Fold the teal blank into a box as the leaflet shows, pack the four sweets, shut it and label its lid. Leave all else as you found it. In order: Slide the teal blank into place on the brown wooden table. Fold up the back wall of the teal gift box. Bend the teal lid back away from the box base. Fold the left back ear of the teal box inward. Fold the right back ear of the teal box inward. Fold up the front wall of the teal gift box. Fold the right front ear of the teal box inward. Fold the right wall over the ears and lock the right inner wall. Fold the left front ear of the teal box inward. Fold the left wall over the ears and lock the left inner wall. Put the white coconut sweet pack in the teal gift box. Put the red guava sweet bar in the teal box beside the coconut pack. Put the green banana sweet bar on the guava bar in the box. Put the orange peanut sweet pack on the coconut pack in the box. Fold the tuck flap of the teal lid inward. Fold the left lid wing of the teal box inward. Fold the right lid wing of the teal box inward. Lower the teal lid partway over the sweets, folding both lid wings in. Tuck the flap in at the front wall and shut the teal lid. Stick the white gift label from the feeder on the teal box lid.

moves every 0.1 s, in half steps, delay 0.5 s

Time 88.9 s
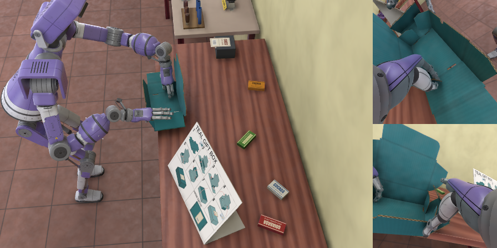C552 R453880562552580529585452481096t514485621i527644597m504653602r482645597e344872515 L462895630499597525485475596027t512456623i522445624m503383621r487393621e396841671

R501516490531516515500t499499499e495504514
R501516490533516515500e494504518
R501514494527514512500t499500500e494506518
R502508498
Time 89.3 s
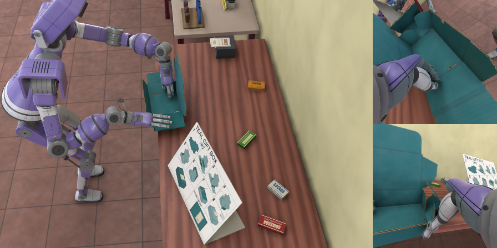C552 R453882559551576541585466459096t512482619i527646595m504653602r482645597e341875522 L462895629499597525485475596027t512456623i522445624m503384621r487393621e396841671

R502504500t499500500
hold
hold
R502500500500500500500
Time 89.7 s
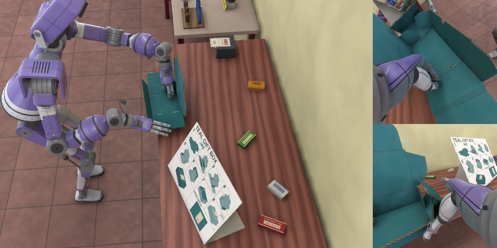C552 R452885558548570552582485444096t511480618i527646594m504653602r482645597e340876525 L462895630499597525485475596027t512456623i522445624m503383621r487393621e396841671

Rt500503502r501496504
Rt501511505r502489511
Rt501507504r503489511
Rt500503502r503488510
Rt502509502r502487509
Rt503513502r501487509
Rt502511502r501486508
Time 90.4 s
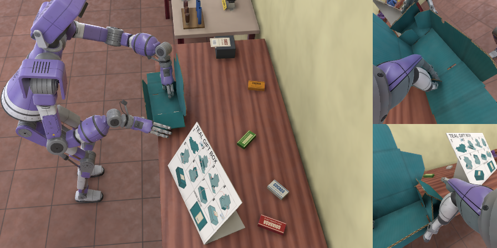C552 R452885558548570552581486443096t510481619i527646594m504653602r483643600e340876525 L462895630499597525485475596027t512456623i522445624m503383621r487393621e396841671

Rt498502500r501488506
Rt497498500
Rt498499500r500495501
Rt501501501r500496501
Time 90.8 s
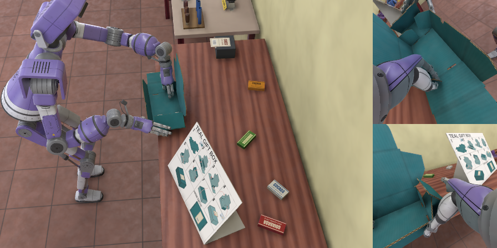C552 R452885558548570552581486444096t511489623i527646594m504653602r486626614e339876525 L462895630499597525485475596027t512456623i522445624m503383621r487393621e396841671

Rt503503501r500496501
Rt503503501r500495501
R502502502t503503501r500496500
Rr500497500
